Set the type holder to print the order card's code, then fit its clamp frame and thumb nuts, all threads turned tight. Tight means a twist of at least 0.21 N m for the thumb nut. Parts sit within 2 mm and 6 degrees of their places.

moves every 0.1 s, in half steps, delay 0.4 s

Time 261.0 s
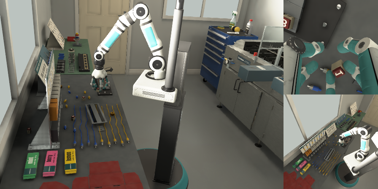C525 R441700701501600506474507404049t500468647i531490646m519526647r481526647l469490646e506561693

R481500644502470500500
R480502642502470502500m498500500
R483504631502470502500
R487514598502478500500
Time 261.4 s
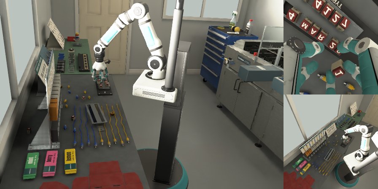C525 R437698731501600506497506400048t500468647i531490646m519525646r481525647l469490646e504562703

R492524558502488500500
R496518525502494502500r502500499
R499506506
hold
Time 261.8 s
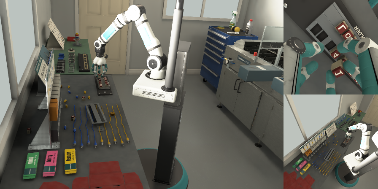C525 R433699760499600506518506402048t500468647i531490646m519526647r481525647l469490646e499568716

hold
hold
Rr502501500
R502500498
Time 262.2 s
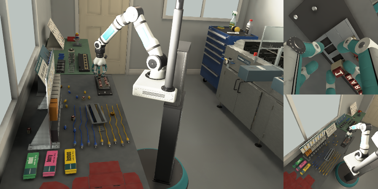C525 R432702765498600507522507403048t500468647i531490646m519526647r481525646l469490646e496571720

hold
Rr501500500
hold
hold
R502506498500502500500
